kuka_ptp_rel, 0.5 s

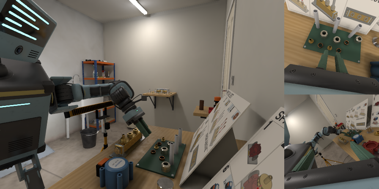R joints 72 28 0 121 -67 80 2, 426 -140 277, 0 100 -7, 92 -3 -39, 110. L joints 142 80 -110 125 -125 72 71, 524 424 76, 61 21 -77, 33 -94 0, 22. Torso joints 344. Camera 901 -47 324, -65 75 -13, 76 65 0

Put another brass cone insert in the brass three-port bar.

L: PTP_REL {A1 -1.39, A2 -1.11, A3 -0.35, A4 -2.04, A5 -1.22, A6 -0.79, A7 1.44}
